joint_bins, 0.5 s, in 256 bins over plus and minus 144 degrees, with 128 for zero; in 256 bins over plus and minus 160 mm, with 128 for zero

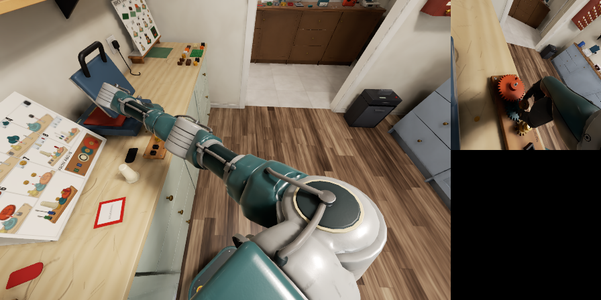R joints 69 1 -38 33 -1 -106 103, 707 -176 66, 0 0 -100, -2 -100 0, 11, tips 15 30 123, 16 67 125, 7 45 62, -10 43 56, -22 42 51. Torso joints 680. Base. Camera 111 -52 573, 45 -40 -80, -66 -75 0

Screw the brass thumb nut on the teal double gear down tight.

119 139 124 154 134 134 106 39 128 126 128 128 130 128 128 128 128 128 128 128 128 128 128 127 128 128 128
